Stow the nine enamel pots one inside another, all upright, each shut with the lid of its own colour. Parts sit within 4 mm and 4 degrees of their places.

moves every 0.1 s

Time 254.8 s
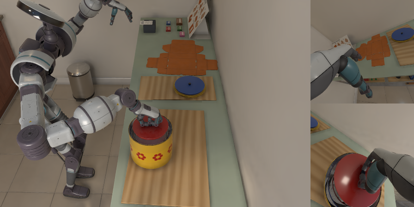C541 R489786535499600500600501500004t525540633i527573635m509556578e371736465 L434748766500600500406500467119t521514652i530370654m506370654e337773798

R499520500
R500509500
hold
hold
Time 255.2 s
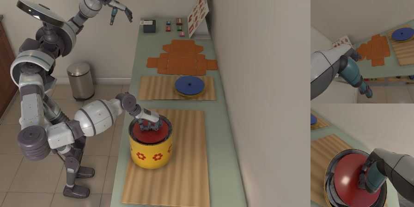C541 R489792535500600500600500500004t525540633i527573635m509556578e371736465 L434748766500600500406500467119t521514652i530370654m506370654e337773798

hold
hold
R500502500
R500504500
R500506499
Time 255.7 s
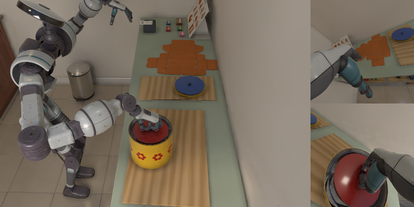C541 R489793535500600500600500500004t525540633i527573635m509556578e371736465 L434748766500600500406500467119t521514652i530370654m506370654e337773798

R500507500
R499507500
R499507500
R500506500
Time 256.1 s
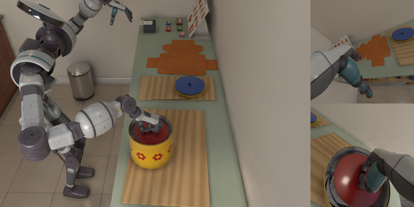C541 R489796535500600500600500500004t525540633i527573635m509556578e371737465 L434748766500600500406500467119t521514652i530370654m506370654e337773798

R500506500
R500504500
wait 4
Rt501506498i501494497
R500497500t500501500i500499500
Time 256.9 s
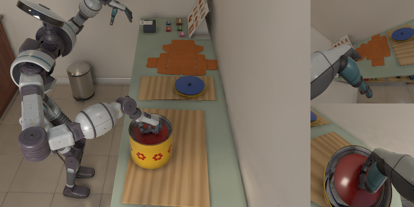C541 R489798535500600500600500500004t525540633i527573635m509556578e371738465 L434748766500600500406500467119t521514652i530370654m506370654e337773798

R500487500t500499500i500501500
R500475501
R500464502t500498499i500502499m500500502
R501461504t500495500i499506500m500499507e506489502
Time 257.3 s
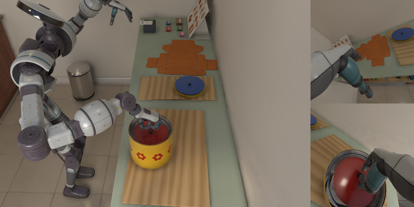C541 R489789535500600500600500500006t525539633i527574635m509556579e371736465 L434748766500600500406500467119t521514652i530370654m506370654e337773798

R505467510500499500500t500496500i499506500m500498509e512489504
R510477519500498500500m500498509
R515488530500497501500t499500500m500500507
R519494539500496500500m500500505
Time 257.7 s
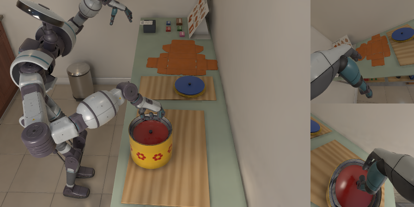C541 R492779540500600500600500502011t525535633i526580635m509554588e378733467 L433748766500600500406500467119t521514652i530370654m506370654e337773798

R522500547500496500500
R523505550500496500500e546501522
R524509552500496500500e546502524
R524511552500496499500e544504526
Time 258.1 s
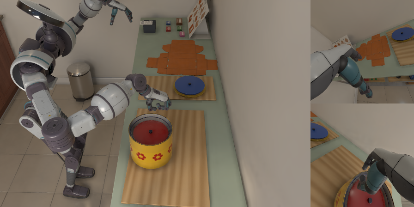C541 R501779560499600500600501507011t524536633i526580635m509554592e396734476 L434748766500600500406500467119t521514652i530370654m506370654e337773798

R524514552500495499500e543506528
R523515551500495499500e541507530
R523515551500496499500m500500501e540508532
R524513551500496499500e539508534
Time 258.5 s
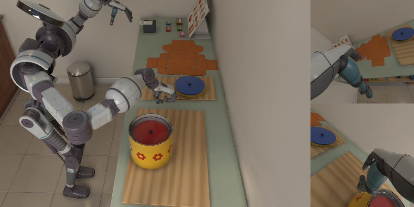C541 R510785581499600500599501514011t524536633i526580635m509554592e414737489 L434748766500600500406500467119t521514652i530370654m506370654e337773798

R524515551500496499500e537508535
R523515551500495499500e535508536
R523514551501495499500e533508538
R523515551501496499500e531509540
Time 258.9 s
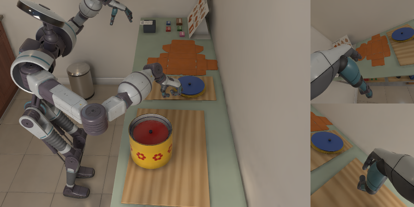C541 R521792605499600499598501521011t524536633i526580635m509554593e429740504 L434748766500600500406500467119t521514652i530370654m506370654e337773798

R524514550501496499500e529508541
R524515550500496499500e528509543
R524515550500496499500e526509545
R524514551500495499500e524509546
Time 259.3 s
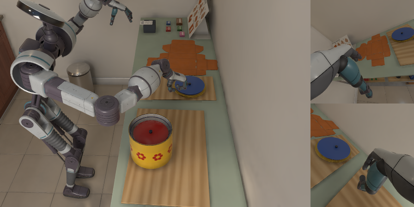C541 R531798626499600500596501527011t524536633i526580635m509554593e441743523 L434748766500600500406500467119t521514652i530370654m506370654e337773798

R524514551501495499500e522508547
R523516551500496499500e520509549
R524514551500496498500e517508551
R524515550500496498500e515509552
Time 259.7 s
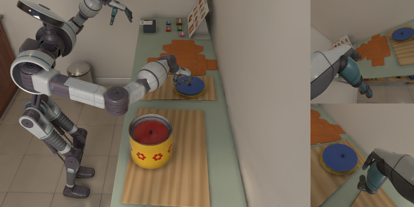C541 R540804647499600499594501533011t524536633i526580635m509554593e449746544 L434748766500600500406500467119t521514652i530370654m506370654e337773798

R523517549501496499500e513510553
R523518548501496499500e510510554
R522516544501496498500e507508552
R519517540500497498500
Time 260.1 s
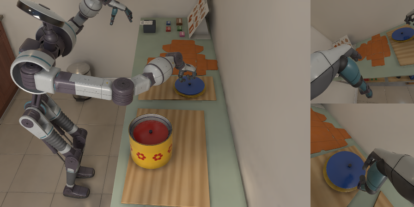C541 R550810667499600500592501539011t524536633i526580635m509554593e454749567 L434748766500600500406500467119t521514652i530370654m506370654e337773798

R516518534500497498500
R515517529
R513517522500498499500
R510518518
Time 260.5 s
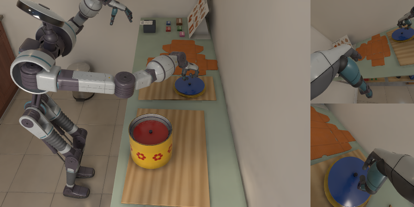C541 R555818680500600500591501542011t524536633i526580635m509554593e453754585 L434748766500600500406500467119t521514652i530370654m506370654e337773798

R507518512501499499500
R505516507
R502510502
R501504500500500499500
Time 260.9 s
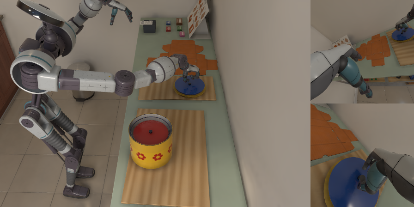C541 R557824684500600500590500543011t524536633i526580635m509554593e452757592 L434748766500600500406500467119t521514652i530370654m506370654e337773798

hold
hold
hold
R498507498
R497513496
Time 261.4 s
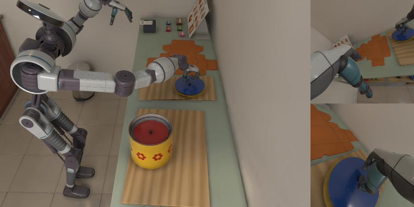C541 R557825684501600500590499543011t524536633i526580635m509554593e452757592 L434748766500600500406500467119t521514652i530370654m506370654e337773798

R497516495e500505495
R499513495
R499511497
R499510500
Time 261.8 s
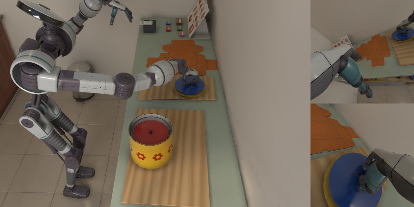C541 R556831682501600500590499543011t524536633i526580635m509554593e452760590 L434748766500600500406500467119t521514652i530370654m506370654e337773798

hold
R500502501499500500500
R500502500t501500500i500501501
hold
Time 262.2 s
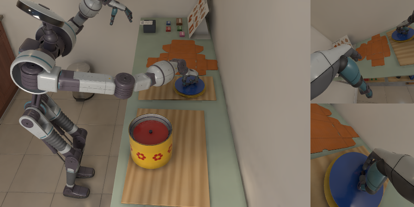C541 R556831682501600500590499543011t524536633i526580634m509554593e452760591 L434748766500600500406500467119t521514652i530370654m506370654e337773798

Rt501501500i500500501
Rt500505500i500496501
hold
Rt500499500i500496501
Ri500496501
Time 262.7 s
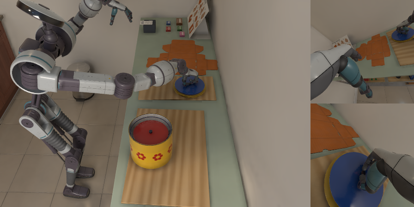C541 R556831682501600500590499543007t524538633i526576635m509554593e452760591 L434748766500600500406500467119t521514652i530370654m506370654e337773798

Ri500496501
Ri501496501
Rt500502500i500499500
Rt501507498i501496498m500500497
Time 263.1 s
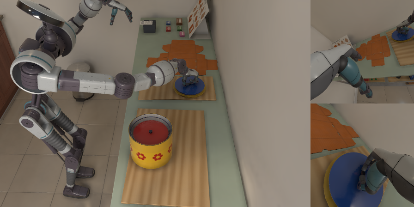C541 R556831682501600500590499543007t524536633i527572635m509554593e452760591 L434748766500600500406500467119t521514652i530370654m506370654e337773798

Rt501512495i501492495m500499496
Rt501512495i502490495
R500497500t501512495i502489495m500500496
R500492500t501512496m500500496
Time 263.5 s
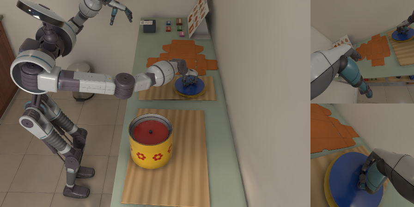C541 R556831682501600500590500543003t524539632i527572634m509553589e452760591 L434748766500600500406500467119t521514652i530370654m506370654e337773798

R500485500m500500496
R500480500m500500496
R500478500
R500482500m500500496
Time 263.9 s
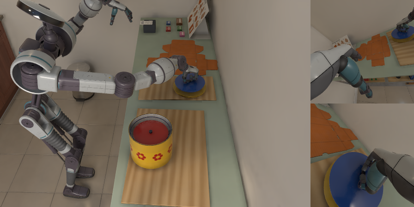C541 R556824682501600500590499543003t524539633i527572635m509554583e452757589 L434748766500600500406500467119t521514652i530370654m506370654e337773798

R500490500
Rm500501497
hold
hold
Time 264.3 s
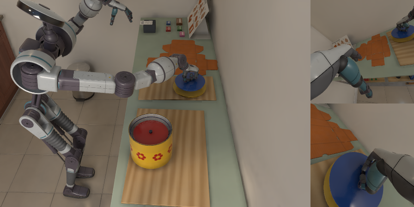C541 R556822682501600500590500543004t524539633i527572635m509555580e453756589 L434748766500600500406500467119t521514652i530370654m506370654e337773798

R499491498m500501498
R497481495e503489488
R494472487500501500500e504484476
R490470478500502500500e503484465
